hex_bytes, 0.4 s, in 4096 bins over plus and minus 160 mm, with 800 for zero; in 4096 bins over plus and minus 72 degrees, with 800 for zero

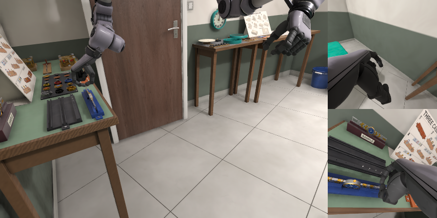R -354 280 778, 0 100 0, -99 0 -13, 0, tips 15 39 108, 21 51 110, 5 44 72, -11 41 64, -27 38 57. L 303 140 586, -63 77 8, 3 -7 100, 32, tips 15 -14 109, 24 -79 111, 5 -43 74, -11 -40 66, -27 -38 59. Base. Camera 1197, -3 47 88, 100 6 0

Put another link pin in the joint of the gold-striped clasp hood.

8017FF836800800800FFF800800800800800800800800800800800800800800800800800800800800800A98800800800800800800800800800800800800800800800800800800
